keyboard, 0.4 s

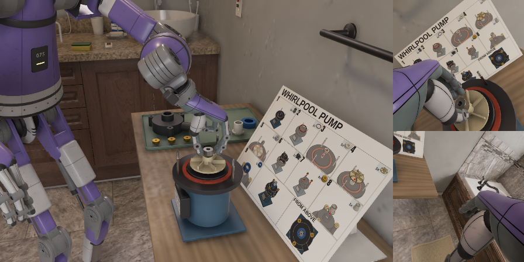R -325 374 479, 0 100 0, 85 0 -53, 96, tips 15 -12 123, 21 106 124, 4 106 125, -13 107 122. L 32 396 693, 0 100 -1, -96 -1 -29, 27, tips 15 -26 124, 23 -67 126, 6 -68 126, -10 -40 65. Base. Camera 596, 0 45 89, 100 -1 0

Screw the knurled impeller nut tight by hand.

L> a1 i1 q23 x12 thumb 0 -4 0 index 0 7 0 middle 0 7 -1 ring 0 0 2
